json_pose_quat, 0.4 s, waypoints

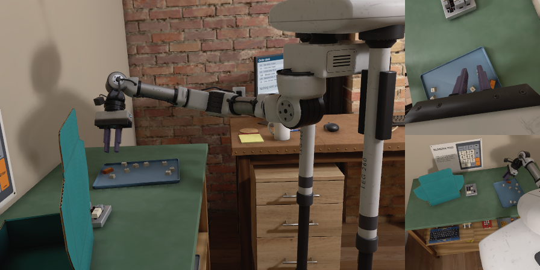R 752 -282 105, 21 48 -85, 90 -43 -2, 22. Base. Camera 832 965 475, -29 -92 -27, -95 31 -5
{"arm": {"position": [0.752, -0.282, 0.105], "rotation": [0.152, -0.817, -0.510, -0.223], "gripper": 0.022}, "base": [0.000, 0.000, 0.000]}

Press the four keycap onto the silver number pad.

{"arm": {"position": [0.713, -0.375, 0.074], "rotation": [0.135, -0.832, -0.497, -0.207]}}
